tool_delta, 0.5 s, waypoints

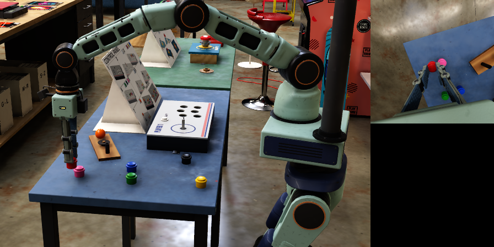R -314 633 1409, -1 100 -2, 12 2 99, 23. Base. Camera 1579, 1 36 93, 100 -2 0

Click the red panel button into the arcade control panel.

R403666472499499500478 B500500500
